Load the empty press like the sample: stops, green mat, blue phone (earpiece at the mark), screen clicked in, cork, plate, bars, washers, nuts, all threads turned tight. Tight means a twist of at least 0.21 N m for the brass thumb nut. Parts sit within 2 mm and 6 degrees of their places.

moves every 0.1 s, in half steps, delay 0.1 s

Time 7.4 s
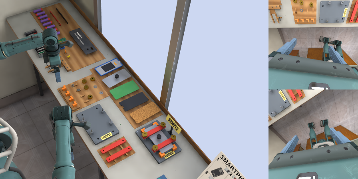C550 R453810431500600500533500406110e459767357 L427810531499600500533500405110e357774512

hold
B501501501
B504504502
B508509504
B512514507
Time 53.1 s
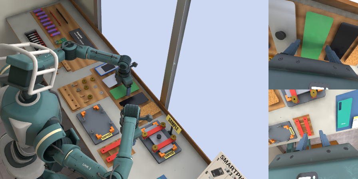C550 R515845461500600500554500416040e500805389 L508886571500600500554500416087e435827587

L500508500
hold
L500500500500498500486
hold
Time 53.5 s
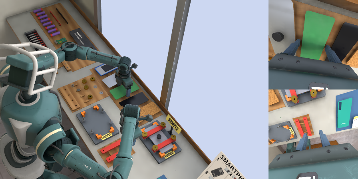C550 R515845461500600500554500416040e500805389 L508888571500600500554500416087e435828587

hold
hold
hold
hold
L500486500500504500497
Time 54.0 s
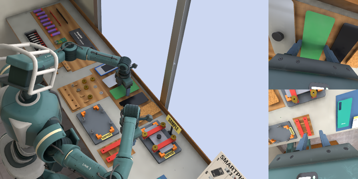C550 R515845461500600500554500416040e500805389 L508888571500600500555500416075e435828587

L499468497500510500500
L493444486500526500500
L482430469500546500500
L463444440500562500500
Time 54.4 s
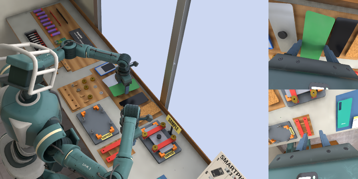C550 R515845461500600500554500416040e500805389 L507879569500600500542500409075e434825587

L446472415500568500500
L437490402502570501500e493496507
L437498399501572503500e500496500
L438502397499572502500e506498494
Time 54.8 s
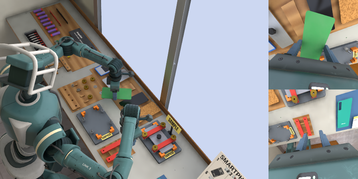C550 R515845461500600500554500416040e500805389 L495873550500600501490501400075e432822590

L436502396499572502500
L435502398499572502500
L439504400499570502500
L445514412500564500500
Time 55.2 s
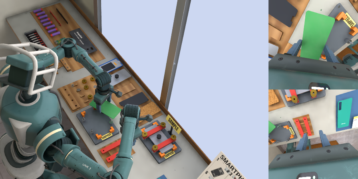C550 R515845461500600500554500416040e500805389 L481873528500600501439500421075e434822587

L456526428500554500500
L475532458499532502500
L493530486499512502500
L500520500
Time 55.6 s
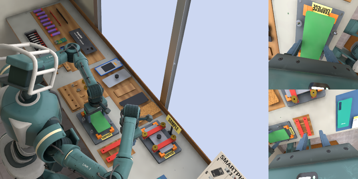C550 R515845461500600500554500416040e500805389 L473879515500600501416500445075e439826582

hold
hold
hold
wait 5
L500502500498500499500
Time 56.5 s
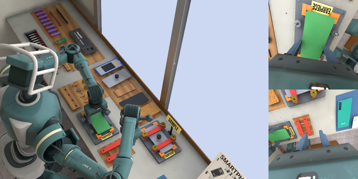C550 R515845461500600500554500416040e500805389 L473881515500600500416500445075e439827582

L502506501
L502508501
L501510498
L500510500
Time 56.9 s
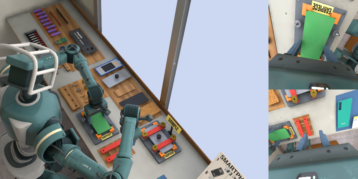C550 R515845461500600500554500416040e500805389 L473882515500600500416500445075e439828582

L500510500
L500510500
L500510500
L500510500
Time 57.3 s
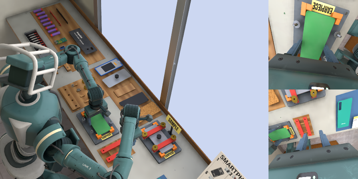C550 R515845461500600500554500416040e500805389 L473884515500600500416500445075e439829582

L500510500
L500508500
L500508500
L500508500
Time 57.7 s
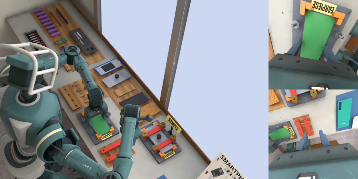C550 R515845461500600500554500416040e500805389 L473886515500600500416500445075e438830582

hold
hold
L500500500500500500508
hold
hold
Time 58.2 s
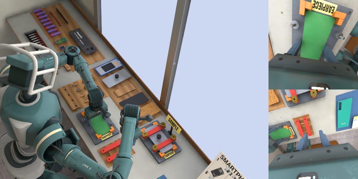C550 R515845461500600500554500416040e500805389 L473887515500600500416500445077e438831582

hold
L498498499
L498486499500498500500e502484501
L499466504500494500500
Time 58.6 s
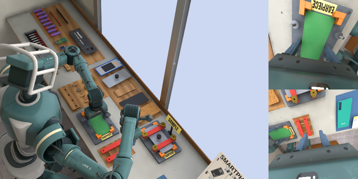C550 R515845461500600500554500416040e500805389 L473887515500600500416500445083e438831582

L504444524500480500500
L506434549500464500504
L509454585500454500500
L511482612500448500500
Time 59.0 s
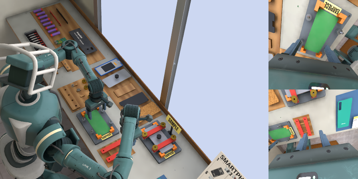C550 R515845461500600500554500416040e500805389 L474875523500600500429500430087e436824586

L511496622500446500500
L513500623500448500500
L513500623500448500500
L513500623500448500500e445490533
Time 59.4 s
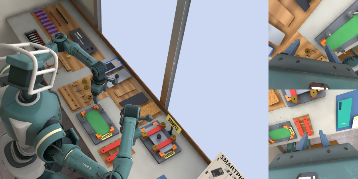C550 R515845461500600500554500416040e500805389 L477874550500600499463500407087e422823598

L513500623500446500500
L513500623502446501500
L511500622502448501500
L511500622500448500500
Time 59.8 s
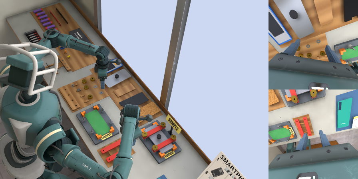C550 R515845461500600500554500416040e500805389 L479874577500600500503500400087e410822604

L511500622500448500500
L512502620500448500500
L512512610503450499500
L511524593503456499500e508502495
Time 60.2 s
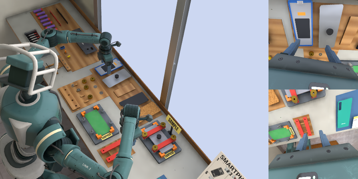C550 R515845461500600500554500416040e500805389 L482874604500600499543499410087e407823606

L507532555500472500500
L504532519500488500500
L503520502
L501506498503500499500
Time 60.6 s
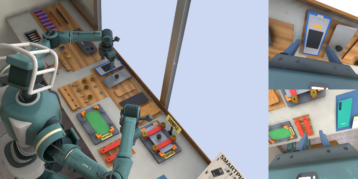C550 R515845461500600500554500416040e500804389 L483881615499600499559500419087e409824605

hold
hold
hold
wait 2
L503512499
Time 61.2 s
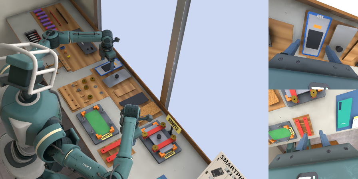C550 R515845461500600500554500416040e500804389 L483881615500600500559500419087e408825605

L504526501
L503532499499500502500
L500530500
L500520500
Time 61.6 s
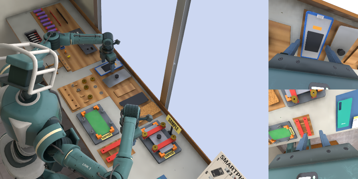C550 R515845461500600500554500416040e500804389 L483886615499600500559500419087e409827604

hold
L500502500
L500500500500500500485
hold
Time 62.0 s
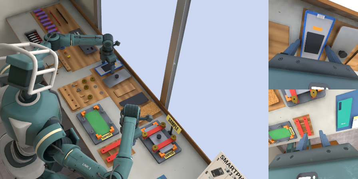C550 R515845461500600500554500416040e500804389 L483888615499600500559500419087e410828604

hold
L500500500
hold
L500500500500500500495
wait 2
L500484500500502500500
L499464497500508500500
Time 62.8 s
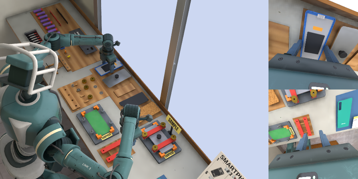C550 R515845461500600500554500416040e500804389 L483888615499600500559500419076e410828604

L498438477501522498500
L496426452501536498500e490464508
L491446418500546500500
L488478390499552502500
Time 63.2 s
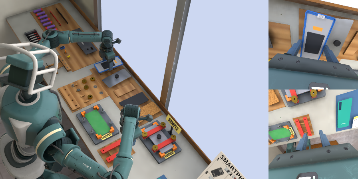C550 R515845461500600500554500416040e500805389 L483876609500600500545500411076e408823605

L486496379499554502500
L487500374500554500500
L488500373498554499500e520500491
L488500373497554501500e530498486
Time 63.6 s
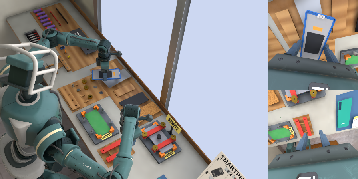C550 R515845461500600500554500416040e500805389 L480873584500600501506501400076e409823605

L488500375499554502500e542502480
L488500375500554500500e552504472
L488500375500552500500e554502468
L487500374500552500500e563498458
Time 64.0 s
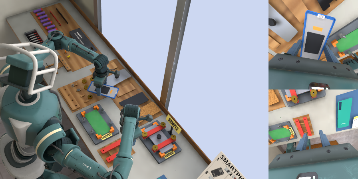C550 R515845461500600500554500416040e500804389 L477873556500600500464500407076e418823600

L487500374497554501500
L489500378497552501500
L489510388500548500500
L490522405500542500500
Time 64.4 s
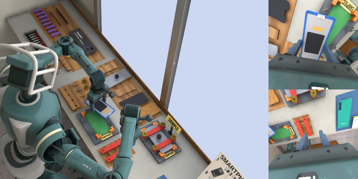C550 R515845461500600500554500416040e500805389 L475873528500600500430500428076e432823590

L494532443498526499500
L498532482498512499500
L500520500
hold
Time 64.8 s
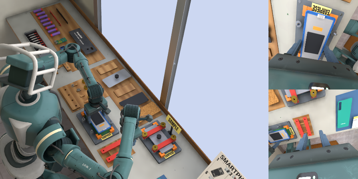C550 R515845461500600500554500416040e500805389 L473879515500600500416500446076e439826582

hold
hold
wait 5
L500502500
L499506502502500501500
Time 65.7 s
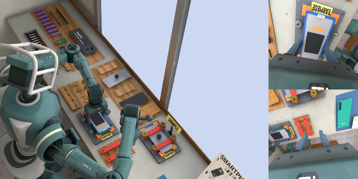C550 R515845461500600500554500416040e500805389 L473880515500600500416500446076e439827582

L499508502
L500510500
L500510500
L500510500
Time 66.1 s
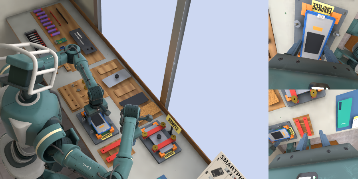C550 R515845461500600500554500416040e500805389 L473882515499600500416500446076e439828582

L500510500
L498510499
L498510499
L500510500
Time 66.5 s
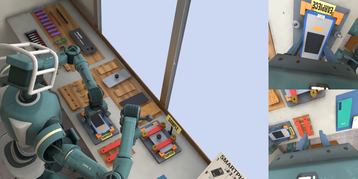C550 R515845461500600500554500416040e500805389 L473885515499600500416500446076e439829581

L502508501
hold
L500500500
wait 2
L500500500500500500510
L500500500500500500507
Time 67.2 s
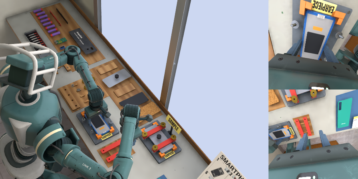C550 R515845461500600500554500416040e500805389 L473886515500600500416500446076e439830581

hold
hold
L500494500
L500480500
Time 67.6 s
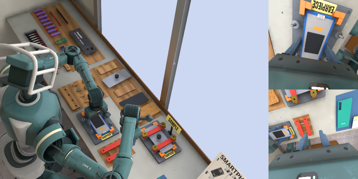C550 R515845461500600500554500416040e500805389 L473886515499600500416500446083e439830581

L507460504500514500500
L519442515500534500500
L541446532500552500500
L569468552500564500500e501470503
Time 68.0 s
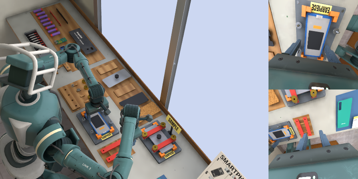C550 R515845461500600500554500416040e500805389 L475878517500600500410500456083e439825582

Re501498503 L587486564500570500500e502482501
L592496567500574500500e508492491
L592500567500574500500e514492483
L592502567501574498500
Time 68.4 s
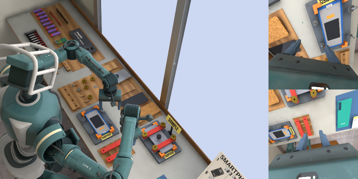C550 R515845461500600500554500416040e500805389 L493873530499600500400499507083e439821582

L592500567499574497500
L591502566501574498500
L587510561501570498500
L574522551501562498500
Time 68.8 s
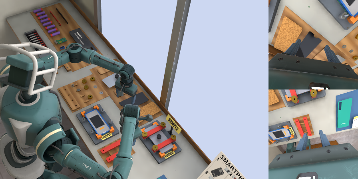C550 R515845461500600500554500416040e500805389 L513873545499600500419499559083e445820575

L551532536501546498500
L522534517501526498500
L505526503501512498500
L502512501
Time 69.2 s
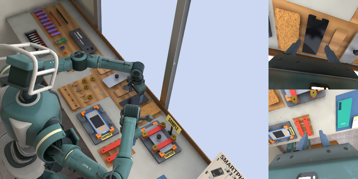C550 R515845461500600500554500416040e500805389 L524879553499600500444500583083e450823564

hold
L500502500
hold
hold
hold
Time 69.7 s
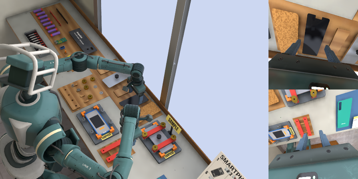C550 R515845461500600500554500416040e500805389 L524881553500600500446500584083e450824564

hold
L501514498
L501528498500498500500
L501532498
L501528498
